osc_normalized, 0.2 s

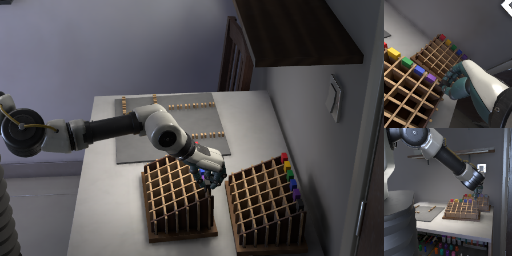R 479 -648 150, 7 4 -100, 90 -42 5, 9, tips 16 35 124, 24 59 125, 5 58 126, -10 43 56, -22 42 51. Base. Camera -293 -1584 1067, 52 67 -53, 79 -62 -1

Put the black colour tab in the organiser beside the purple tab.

[0.006, 0.000, -0.001, 0.000, 0.000, 0.000, 1.00, 0.000, 0.000, 0.000, 0.000, 0.000, 0.000, 0.000, 0.000, 0.000, 0.000, 0.000, 0.000, 0.000, 0.000, 0.000, 0.000, 0.000, 0.000]
